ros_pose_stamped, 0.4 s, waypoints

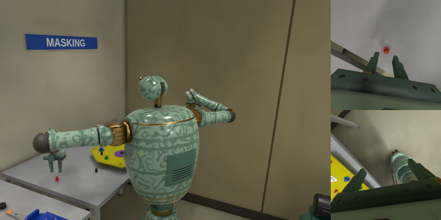R 284 -429 242, -1 0 -100, -98 -18 1, 110. L 419 452 68, -1 -1 -100, -58 -81 1, 36. Base. Camera -987 724 794, 78 -57 -26, -58 -81 3
right_pose: {position: {x: 0.2840, y: -0.4285, z: 0.2418}, orientation: {x: 0.767, y: -0.641, z: -0.003, w: 0.006}}
right_gripper: {position: 0.1100}
left_pose: {position: {x: 0.4189, y: 0.4516, z: 0.0685}, orientation: {x: 0.952, y: -0.305, z: -0.003, w: 0.004}}
left_gripper: {position: 0.0358}
base: {forward: 0.0000, left: 0.0000, turn_left: 0.000}

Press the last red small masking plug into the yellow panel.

right_pose: {position: {x: 0.2841, y: -0.4284, z: 0.2417}, orientation: {x: 0.768, y: -0.640, z: -0.004, w: 0.006}}
left_pose: {position: {x: 0.4185, y: 0.4500, z: 0.0284}, orientation: {x: 0.952, y: -0.305, z: -0.002, w: 0.004}}
base: {forward: -0.0001, left: 0.0000, turn_left: 0.000}
